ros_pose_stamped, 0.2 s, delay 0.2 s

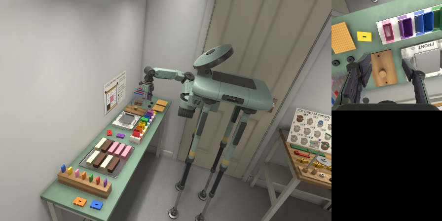R 565 -117 164, 0 1 -100, 26 96 1, 65. Base. Camera 173 1206 947, 14 -84 -53, -96 -25 14
pose: {position: {x: 0.5647, y: -0.1167, z: 0.1641}, orientation: {x: -0.132, y: -0.991, z: -0.005, w: 0.002}}
gripper: {position: 0.0647}
base: {forward: 0.0000, left: 0.0000, turn_left: 0.000}

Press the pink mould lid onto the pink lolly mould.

pose: {position: {x: 0.5932, y: -0.2128, z: 0.1640}, orientation: {x: -0.197, y: -0.980, z: 0.000, w: 0.002}}
base: {forward: 0.0000, left: 0.0002, turn_left: 0.000}
